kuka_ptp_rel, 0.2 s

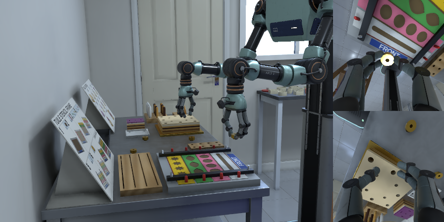R joints 21 -1 76 -1 -97 -28, 534 -227 109, 0 0 -100, 88 48 0, 38, tips 0 -28 146, 12 27 146, -12 27 146. L joints 22 8 79 7 -101 107, 537 293 136, 0 0 -100, 31 -95 0, 21, tips 0 19 145, 12 -18 146, -12 -19 146. Torso joints 934. Base. Camera 1072 1294 450, -27 -94 -20, -96 28 -3

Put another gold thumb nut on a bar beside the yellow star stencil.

R: PTP_REL {A1 0.07, A2 0.06, A3 -0.14, A4 0.08, A5 0.06, A6 -0.01}
R: GRIP(38.1)
L: PTP_REL {A1 0.07, A2 -0.07, A3 -0.09, A4 -0.09, A5 0.01, A6 0.00}
L: GRIP(5.8)
SET_base({forward -10.5, left 0.2, turn_left 5.65})
